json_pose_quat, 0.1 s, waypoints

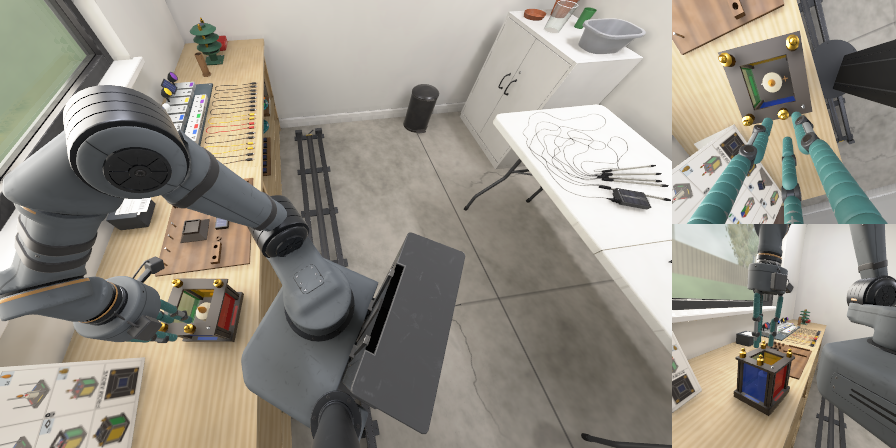R 349 177 233, 0 -1 -100, -58 -82 0, 36. Base. Camera -31 107 838, 23 -48 -85, -90 -43 0
{"arm": {"position": [0.349, 0.177, 0.233], "rotation": [0.003, 0.953, -0.302, 0.001], "gripper": 0.036}, "base": [0.000, 0.000, 0.000]}

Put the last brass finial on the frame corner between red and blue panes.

{"arm": {"position": [0.350, 0.177, 0.229], "rotation": [0.003, 0.954, -0.301, 0.001]}}
